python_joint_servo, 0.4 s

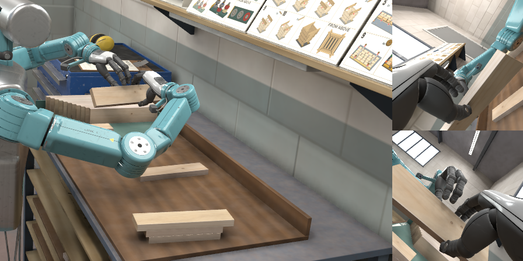R joints 83 18 -51 74 137 -64 -63, 522 58 214, -19 76 -62, -15 60 79, 51, tips 17 14 125, 22 80 125, 4 81 125. L joints 97 62 -63 133 81 -33 6, 467 73 241, 46 -48 -74, -19 77 -62, 28, tips 16 -26 125, 21 -68 126, 4 -69 125. Torso joints 203. Base. Camera -123 -1660 696, 42 85 -31, 90 -42 10
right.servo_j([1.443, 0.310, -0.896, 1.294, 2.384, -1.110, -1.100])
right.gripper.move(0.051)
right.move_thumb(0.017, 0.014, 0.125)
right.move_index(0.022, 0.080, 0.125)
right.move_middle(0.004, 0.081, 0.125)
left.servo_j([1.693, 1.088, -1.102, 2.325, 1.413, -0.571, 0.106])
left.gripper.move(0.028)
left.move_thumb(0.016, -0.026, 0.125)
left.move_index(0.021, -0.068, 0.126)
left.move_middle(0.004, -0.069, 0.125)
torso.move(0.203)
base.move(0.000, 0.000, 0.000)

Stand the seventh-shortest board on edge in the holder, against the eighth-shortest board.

right.servo_j([1.446, 0.311, -0.896, 1.296, 2.384, -1.109, -1.095])
right.gripper.move(0.037)
right.move_thumb(0.019, 0.054, 0.113)
right.move_index(0.021, 0.055, 0.120)
right.move_middle(0.004, 0.065, 0.122)
left.servo_j([1.685, 1.052, -1.156, 2.328, 1.312, -0.549, 0.167])
left.gripper.move(0.013)
left.move_thumb(0.016, -0.031, 0.124)
left.move_index(0.021, -0.058, 0.126)
left.move_middle(0.004, -0.061, 0.125)
torso.move(0.202)
